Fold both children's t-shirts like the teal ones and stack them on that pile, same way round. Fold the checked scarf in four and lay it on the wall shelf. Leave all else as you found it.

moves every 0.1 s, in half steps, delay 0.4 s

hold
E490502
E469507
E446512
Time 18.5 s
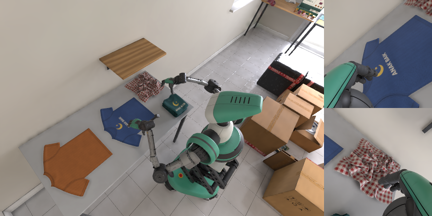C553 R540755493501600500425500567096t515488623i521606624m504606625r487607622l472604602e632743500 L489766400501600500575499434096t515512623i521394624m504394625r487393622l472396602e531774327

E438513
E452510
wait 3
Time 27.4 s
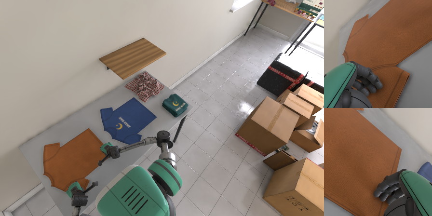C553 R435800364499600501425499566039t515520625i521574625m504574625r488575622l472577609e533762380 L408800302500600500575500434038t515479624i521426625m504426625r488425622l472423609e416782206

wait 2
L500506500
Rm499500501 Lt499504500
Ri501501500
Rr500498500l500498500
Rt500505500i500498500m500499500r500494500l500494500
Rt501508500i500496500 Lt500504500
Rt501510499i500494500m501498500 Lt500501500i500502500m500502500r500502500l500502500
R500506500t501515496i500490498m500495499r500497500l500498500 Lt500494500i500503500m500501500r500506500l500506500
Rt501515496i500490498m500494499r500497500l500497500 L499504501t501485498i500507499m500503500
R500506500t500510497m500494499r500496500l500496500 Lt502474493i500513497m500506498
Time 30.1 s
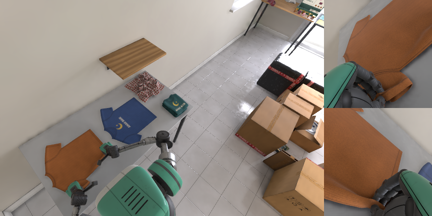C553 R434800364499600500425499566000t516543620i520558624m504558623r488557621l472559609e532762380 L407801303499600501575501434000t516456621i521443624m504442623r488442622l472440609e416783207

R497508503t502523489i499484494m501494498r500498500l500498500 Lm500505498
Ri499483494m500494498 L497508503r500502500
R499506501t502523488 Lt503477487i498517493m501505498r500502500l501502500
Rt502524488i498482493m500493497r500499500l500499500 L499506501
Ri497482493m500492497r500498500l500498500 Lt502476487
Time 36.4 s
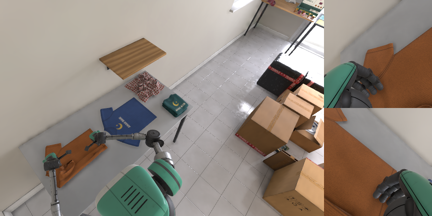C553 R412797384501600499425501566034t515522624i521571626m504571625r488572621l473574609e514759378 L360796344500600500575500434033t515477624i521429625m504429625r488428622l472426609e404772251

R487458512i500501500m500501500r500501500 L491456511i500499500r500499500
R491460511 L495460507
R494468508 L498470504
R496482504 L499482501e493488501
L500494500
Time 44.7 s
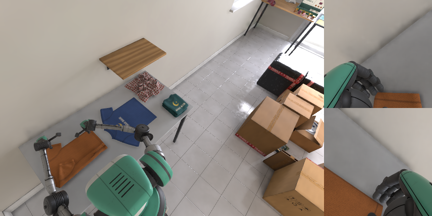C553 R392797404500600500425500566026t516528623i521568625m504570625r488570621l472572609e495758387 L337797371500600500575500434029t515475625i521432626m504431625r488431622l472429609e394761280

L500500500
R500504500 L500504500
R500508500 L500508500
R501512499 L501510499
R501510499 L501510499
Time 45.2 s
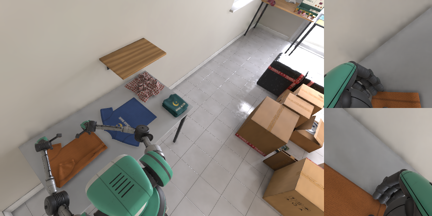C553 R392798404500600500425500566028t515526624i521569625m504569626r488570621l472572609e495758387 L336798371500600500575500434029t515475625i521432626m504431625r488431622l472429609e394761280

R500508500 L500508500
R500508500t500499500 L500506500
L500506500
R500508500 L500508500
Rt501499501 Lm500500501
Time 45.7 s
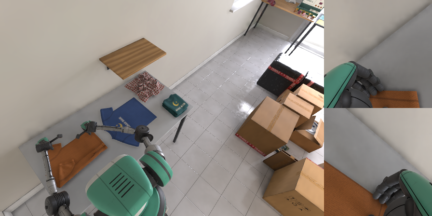C553 R392800404500600500425500566028t515526624i521569625m504569625r488570621l472572609e496759386 L336800370500600500575500434029t515475625i521432626m504431625r488431622l472429609e395762280

L499508501
R500510500t501498501m500501500 L499510501
R500510500
R500508500 L500508500m500499501
hold
hold
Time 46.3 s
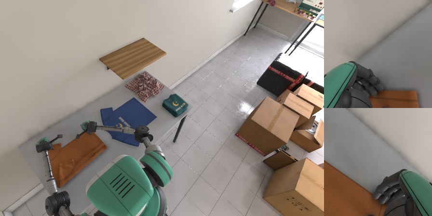C553 R392800404500600500425500566028t515526624i521569625m504569625r488570621l472572609e495759386 L336801371500600500575501434029t515475625i521432626m504432625r488431622l472429609e395762280

Rt500501500r500496500l500496500 Lt501498500i500501500m500501500r500502500l500502500
R501508499t501507498i500497499m500498499r500494500l500494500 L501510499
Rt501515496i500493499m500496499 Lt501496499i500503499r500506500l500505500
R501508499t503524492i499488497m500493498 L501508499t501487497i500507498m500503499r500506500l500506500
R501506499t503527489i499486496m500492498 L503508497t502478493i499512497m500506498
R501506499t503521491i500488496m500493498r500498500l500498500 Lt503470488i499516495m500508497l500503500
R504506499t502516493i500489496m500494499r500497500l500497500 L502506496t503475489i499513495m500507498r500502500l500502500
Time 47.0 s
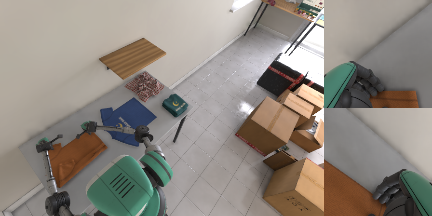C553 R392800404500600500425500566024t515529624i521567625m504568625r488565621l472567609e496759386 L337801370499600500575501434027t515474624i521432626m504433625r488432622l472430609e395762280

Rt502515493r500497500l500497500 L503506497t502483492i500511496m500506499r500503500l500503500
R503506497t502516492i499486496m501495499r500497500l500497500 L501506499i500513496r500503500l500503500
R503508497t501515493m501495499r500497500l500497500 L501508499t503485492m500505499r500503500l500503500
Rt502517492i499485495m500495499r500497500l500497500 L503508497t503483492i499515495m500505499r500503500l500503500
R503510497t502518491i500484494m500494498r500497500l500497500 Li498515494m500506499r500503500l500503500
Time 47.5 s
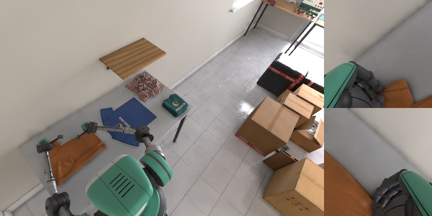C553 R392801404499600500425500566000t517547619i521561624m504560623r488561621l472563609e496760387 L337801370500600500575501434000t516454619i521441623m504441622r488439622l472437609e395763279

Rt502519490i500483494m500494498 L503510497i498516494
R504510499i500482494m500493498r500498500l500498500 Lt503482491i498517493m501506498r500502500l500503500
Rt502519490 L502510496i499518493m501506498r500502500
R503510497 L502510496
Rt502520489i498482493m501493497r500498500l500498500 Lt503482490
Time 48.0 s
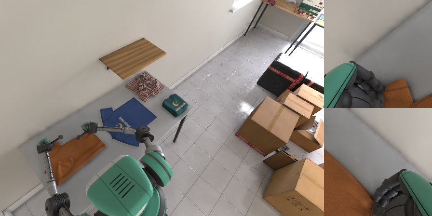C553 R393800403499600500425499566000t517547620i521561624m504558624r488557621l472559609e497760387 L338801370499600501575501434000t516452619i521441624m504443623r488444622l472442609e395764278

Lt503481490i500519493m500507498r500501500
R501510499 Ll501501500
Rt503520489i499481493
Lt503480489i499520492m501507497r500501500l500502500
Rt503521489 Lt503479489r500502500
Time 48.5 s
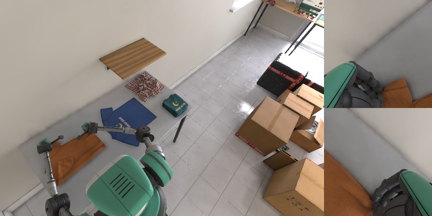C553 R393800403499600500425499566000t516548620i521560625m504556624r488555621l472557610e497760387 L338801369499600501575501434000t515452619i520441625m504444623r488446622l472444609e395765278

Rm500493497r500499500l501499500
Lm500507497
hold
Ri498481492
R501508499500500500500t503521488 L502506496
R501504499501500501500 L503494495500500503500
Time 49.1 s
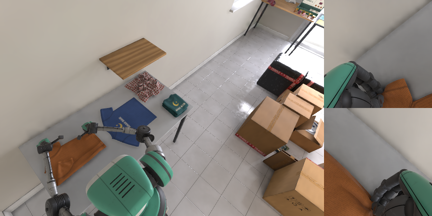C553 R393800403499600500425499566000t517548620i522559625m504556624r488553621l473555609e498760387 L338801369499600501575501434000t515453620i519441625m504445624r488448622l472446609e395765278

R500498497504500502500m501492497 L506478492503500506500
R502490496507500505500 L509462489507500507500i501521492m501508497
R504484496508500509500 L515454487507500507500
R506484495508500509500m500492496r500499500l500499500 L519456483507500507500t503478489l500501500
R504486496508500509500 L521462481508500509500r500501500
R504488496508500509500 L520470480508500509500t502479488m500508496l500502500
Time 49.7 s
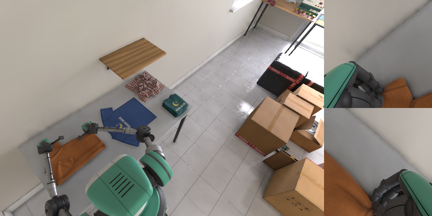C553 R393800403497600503425496566000t516548620i524558625m504556625r488553621l473555609e499761387 L339798368497600502575504434000t515453620i519441625m504445624r488448622l472446609e394767274

R504488496508500509500 L524472479508500509500t502479488r500502500
R506488495509500510500 L530472473509502510500i492518492
R507488493509500510500 L533474471508502512500
R509490492509500510500 L536478468509500510500
R507492493509500510500 L536482468509500510500i499521491
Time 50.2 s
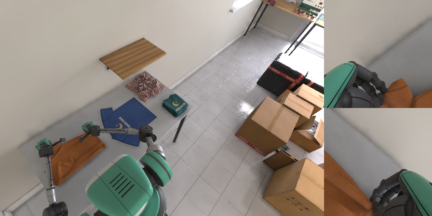C553 R394796402490599510426486565000t516548620i524558625m504556625r488552621l473554609e503761388 L343788364489599509575514435000t517451620i528445625m504445624r488449622l472447609e393771267

R507494493509500510500 L536488468508500509500m502509496
R509496492509500510500 L536494468508500509500e507516454
R510500491509500510500 L536502468509500510500e507518451
R510502491508500512500 L536508468509500510500e513520451
R510504491508498512500 L536516468508500509500
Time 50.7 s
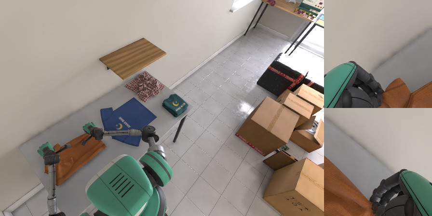C553 R396793401480596519428473564000t516548620i524558625m504556625r488552621l473554609e508763389 L352781356479596518572528436000t513450620i519442626m502445624r488450622l472448609e394777255

R512504489509500510500 L534518469508500509500
R512506489509500510500 L534522469509500510500
R512506489509500510500t503521488 L533524471509500510500
R510506491508500509500e516504499 L530526473505500509500
R510508491505500506500 L527530479504500507500
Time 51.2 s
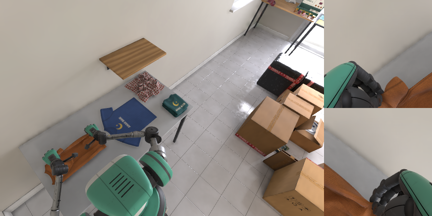C553 R398793399469591527432459560000t516548620i524558625m504556625r488552621l473554609e514766388 L362783347469591527568541440000t513450620i518442626m503445625r488450622l472448609e399784239

R509512492504500504500 L522536480505500506500
R509514492504500504500 L521536484
R506510495 L513530488503500503500
R503506497501500501500 L509518492
R501504499501500501500 L504508496
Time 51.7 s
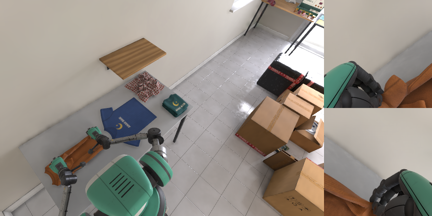C553 R400794396462586534435449557000t516548620i524558625m504556625r488552621l473554609e518768388 L369789340461586533565551443000t513450620i518442626m503445625r488450622l472448609e404787229

hold
hold
hold
R500498500497500497500t503519491i496484494m501493497 L500498500497500497500t505481490i502521491
R500498500495500494500t502515493i496486495m500494497 L500498500495500494500t504492497i502513495m501504498r500497500l500497500
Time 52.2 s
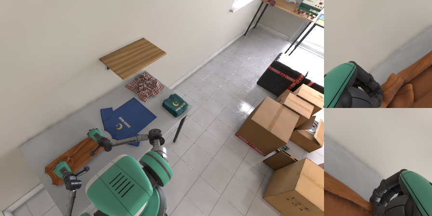C553 R402797395460584536436446556000t516549620i524558625m504556625r488552621l473554609e520769387 L373795338460585535564553444000t513450620i518442626m503445625r488450622l472448609e408789224

R501498501492500491500t501508496i497490496m500496498r500502500l500502500 L500498500492500491500t502509503i502503499m501498500r500493500l501494500
R503498500489500488500t501496501i499496498m500500499r500505500l500505500 L500496500489500488500t502514504i502500499m501497500r500493500e482490513
R501496499488500487500t500483504i499504500m501506501r500508500l500507500 L503496500488500487500t501522505i501495499m501492500r500493499l500492500
R501496499488500487500t501485504i499501500m501503500 L503496500489500485500t501515503i501498499m501496500r500496500l500495500
R501498499488500487500t501481503i499508500m500508500r500509500l501507500 L503498500489500485500t500510501i500493500m500494500r500492500l500491500
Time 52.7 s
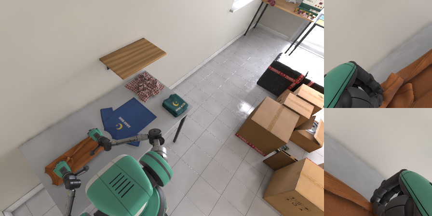C553 R402797395463587533435450557000t515549620i522558626m504556625r488552621l473554609e519769387 L373795338462587532565550443000t514450620i520442626m503445625r488449622l472447609e407788225

R501496499488500487500t500494501i500502500m500502500r500503500l500504500 L504496499489502488500t500501500i500498500m500498500r500495501l500495500
R503498497488500487500t500493500i500507500m500507500r500507500l500507500 L504498499489502488500t500505499i500493500m500493500r500491500l500492500
R503498497488500487500t500495500i500507501m500507501r500507500l499508500 L504498499488500487500i500494500m500493500r500492500l500493500
R502498496487500485500t500495500i500506500m500506500 L506498500487500485500t500505500i500494500r500494500
R500498497487500485500 L506498500485500484500
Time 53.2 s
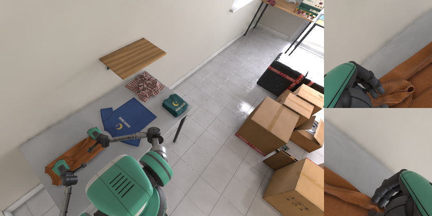C553 R403796395474594523430465562017t515530624i521562625m504562625r488563621l473563609e517766389 L374795337474594523570535438019t515471625i521437625m504437625r488438621l473436610e404787229

R500500497487500485500l500502500 L506500500487500482500
R500502494485500484500 L506502500485500484500
R500500494487500482500 L508504500485500484500
R500500494487500482500e476486503 L510502502485500484500
R502502493485500484500 L510502499485500484500
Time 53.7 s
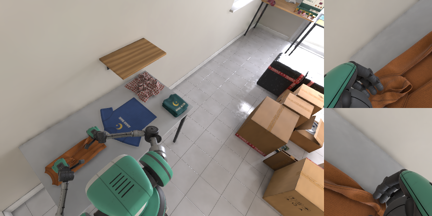C553 R404796393487598511426483565030t515524624i521569625m504570625r488570621l472572609e512764389 L376795337487599511574517435031t515476624i521430625m504430625r488430622l473428609e401786236

R503502492487500485500 L510502496487500485500
R506500489488500487500 L513500494488500487500
R512500487491500490500 L516500488491500490500
R518500481493500493500 L525498480493500493500
R523500474495500494500 L533500473495500494500
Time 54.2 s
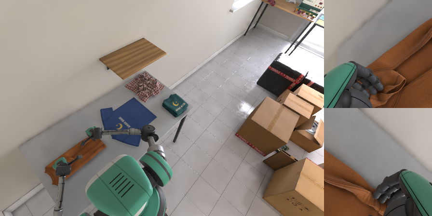C553 R404797391502600497425504566031t515524624i521570625m504570625r488570621l472572610e506761389 L379796336503600498575496434032t515477624i521430625m504430625r488430622l473428609e399785244

R527500473497500494500 L534500472496500496500
R525498475496500496500 L531500475496500496500
R521496481 L524496479
R516494485500500500500 L518494484500500500500e499498487
R518486490501500501500 L515488487503500503500
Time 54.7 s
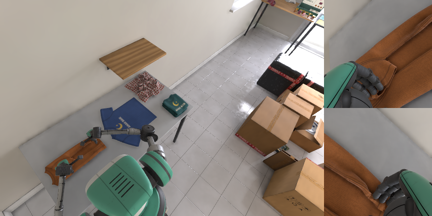C553 R410797385511599490426515565031t515524624i521570625m504570625r488570621l472573610e506761389 L387796330511599490574485434032t515476624i521430625m504430625r488430622l473428609e400785244

R517476492503500503500 L511480488503500503500
R519468497504500504500 L506470486503500503500
R518462500504500504500 L506464486504500504500
R517454504503500503500 L504458486504500504500
R515452505503500503500 L501456489503500503500e480480502
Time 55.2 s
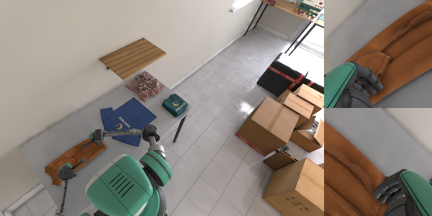C553 R415794381510599490426514565031t515524624i521570625m504570625r488570621l472573610e510761390 L391793326510599491574486434032t515476624i521430625m504430625r488430622l473428609e400785241

R514458506503500503500 L499462493503500503500e475474499
R508468506 L499472496e479478497
R503484503 L500484497
hold
hold
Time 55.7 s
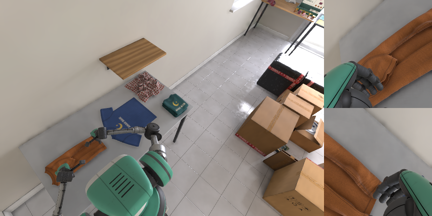C553 R419784382507600493425510566031t515524624i521570625m504570625r488570621l472573610e513758392 L392783323507600494575491434032t515476624i521430625m504430625r488430622l473428609e398783241

hold
R504498499501492501500 L498498507501506501500e493492498
R506498497503484503500 L498496515501516501500e486484496
R509498498503476503500 L499492525503524503500e483478496
R509496495501470504500 L500492533504530502500e486482502
R512498495503468506500 L498492537504532502500
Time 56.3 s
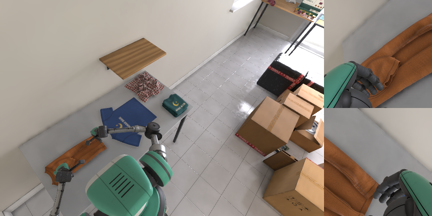C553 R420781382507600494425509565031t515524624i521570625m504570625r488570621l472573610e514756393 L392781323507600494574491433032t515476624i521430625m504430625r488430622l473428609e394779240

R510500493503466506500 L498494540505534503500
R509498495503466506500e532490503 L500494543505534503500
R510498493501466504500 L500496543505532503500
R510498493501468504500 L502496544505532503500
R509500495501468504500 L503496545504534502500
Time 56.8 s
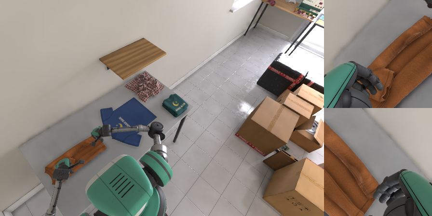C553 R422780381504600498410504544031t515524624i521570625m504570625r488570621l472573610e522756394 L391779331503600496555495417032t515476624i521430625m504430625r488430622l473428609e391776242

R507500496501466504500 L502498547504534502500
R507500496501466501500 L501500550503532500500
R507500493501466501500 L501500552500532500500
R507500493500466500500 L501500555501534501500
R506502495500468500500 L504502558501534501500
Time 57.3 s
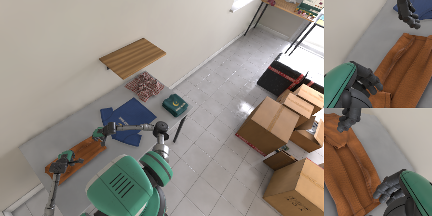C553 R424780380500600500401500517031t515524624i521570625m504570625r488570621l472573610e528754394 L391778342500600499529499404032t515476624i521430625m504430625r488430622l473428609e391774248

R506502495500468500500 L504502558500534500500
R507502493500466500500 L507502561501534499500
R506504495500466500500 L508504563503532500500
R505504493500466500500 L511506563501532501500
R505504493500466500500 L513506563500534500500
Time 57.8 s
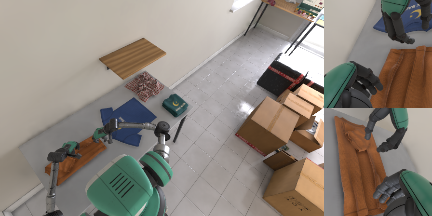C553 R426780379499600501401499484031t515524624i521570625m504570625r488570621l472573610e530754394 L392779357500600500497500400032t515476624i521430625m504430625r488430622l473428609e391771260

R503506495500466500500 L518506562500534500500
R503508495500466500500 L522510561501534501500
R500516492500468500500 L533520567503532500500
R498526489500470500500t500499500i500501500m500501500r500501500l500501500 L541532570503530500500t500501500i500499500r500499500l500499500
R498540489499472499500 L541546560501528501500e541460560
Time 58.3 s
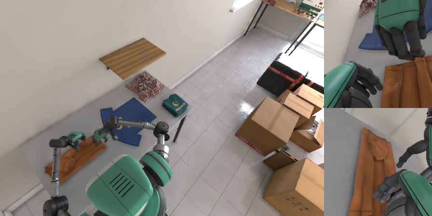C553 R427782377499600501413499451031t515524624i521570625m504570625r488570621l472573610e527755394 L395780376500600499462499407032t515476624i521430625m504430625r488430622l473428609e395762280

R496548490500476500500t500497500i500503500m500503500r500503500l500502500 L530554546500524500500t500502500i500498500m500498500r500497500l500497500e534460547
R496546493500486500500m500502500r500502500e492510497 L513550523501514501500t500502500e521478527
R497540497 L504542507501504501500e505498506
R499520499 L500522500
R501508499500500500500
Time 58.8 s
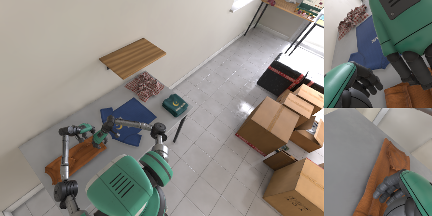C553 R427789374499600500431499428032t515523624i521570625m504571625r488571621l472573610e522759392 L404789393500600500437500422033t515477624i521429625m504430625r488429622l472427609e406751298

hold
hold
R500500500 L500502500
R500506500 L500508500
R500512500 L500512500
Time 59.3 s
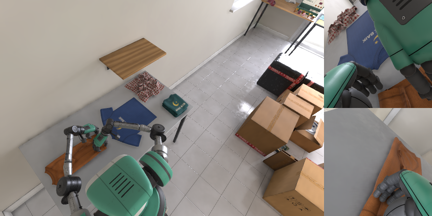C553 R427796374499600500434499425036t515521624i521573625m504572625r488573621l472574610e522760392 L405796395500600500434500425036t515479624i521428625m504428625r488427622l472425609e407751298

R500516500 L499516499
R500516500 L501516499
R501512499 L501512499
R501508499 L500508500
R500508500 L500508500
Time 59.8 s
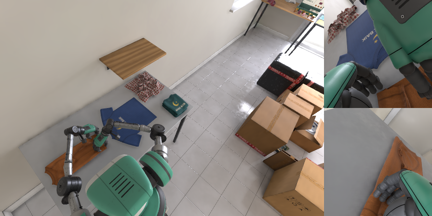C553 R427798374499600500434499425037t515521624i521573625m504572625r488573621l472574610e523761391 L405798395500600500434500425036t515479624i521428625m504428625r488427622l472425609e407752299

R500508500 L500508500
Rm500501501 Lt501500500
Ri501500501
Rm500502502 Lt502500500
Ri501501501
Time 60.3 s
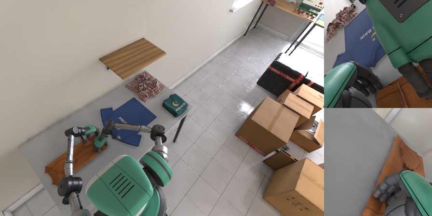C553 R426800374499600500434499425036t515521624i521572625m504572624r488573621l472574610e523762391 L405800395500600500434500425036t514479624i521428625m504428625r488427622l472425609e408752299

Rm499503502
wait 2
L499508501t503500501
Ri500502500
Rm500504502
hold
Ri500502500
Rt500501500i500500499m500502501r500498500l500498500 Lt501498500i500502500m500502500r500502500l500502500
Rt500506499i500497499m500499500r500493500l500494500 L499510499t501494499m500501500r500506500l500506500
R499508499t501512498i500494499m500497499 L497508497t501486497i500506499m500503499
Rt502521495i500489498m500495499 Lt502476494i499511498m500505499
